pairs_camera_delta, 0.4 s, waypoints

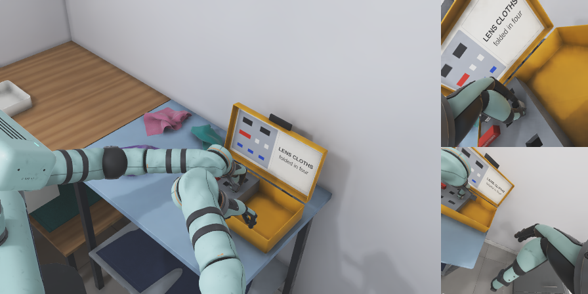R 21 186 1053, -6 76 65, 90 -25 37, 81, tips 13 -10 103, 18 89 104, 3 90 105. L 50 127 1453, -6 74 67, -65 49 -59, 4, tips 13 -28 104, 13 -51 105, 5 -38 53. Base. Camera 1910, 6 -76 -65

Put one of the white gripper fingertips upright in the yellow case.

R: position x=+0 y=+0 z=+0 rotation rx=+0.0 ry=+0.0 rz=+0.0 | L: position x=+0 y=+0 z=+0 rotation rx=-0.5 ry=+0.0 rz=+0.0 grip=+1 thumb thumb_x=+0 thumb_y=+1 thumb_z=+0 index index_x=+0 index_y=-1 index_z=+0 middle middle_x=+0 middle_y=+0 middle_z=+0
